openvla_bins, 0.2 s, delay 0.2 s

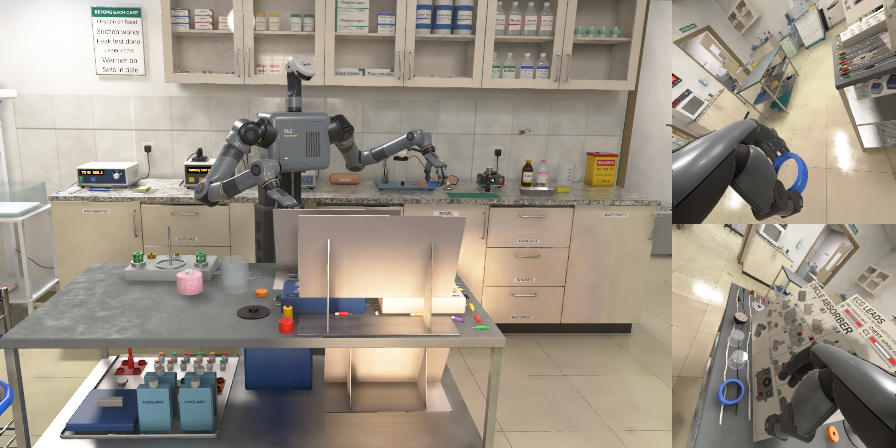R -172 3 2019, -1 97 25, 85 14 -52, 50, tips 17 14 124, 27 80 125, 6 80 125, -13 40 66. L 448 -189 2553, -1 97 25, -63 -20 75, 50, tips 17 -13 123, 27 -80 124, 6 -79 124, -14 -43 56. Base. Camera 656, 2 -97 -24

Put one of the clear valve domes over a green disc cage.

161 141 138 128 128 128 136 128 128 128 128 128 128 128 128 128 128 128 128 128 128 128 128 128 128 92 128 128 128 128 128 128 128 128 128 128 128 128 128 128 128
